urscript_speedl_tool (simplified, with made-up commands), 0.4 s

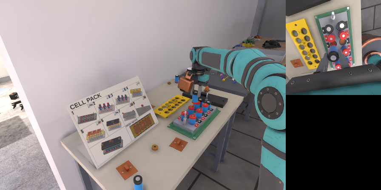R 280 451 849, 0 100 0, 73 0 -68, 31. Base. Camera 605, -2 46 89, 100 5 0

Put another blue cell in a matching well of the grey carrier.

speedl(in_tool([0.002, 0.000, 0.099, 0.00, 0.00, 0.00]), a=5)
rq_move(206)
set_base([0.000, 0.000, 0.000])
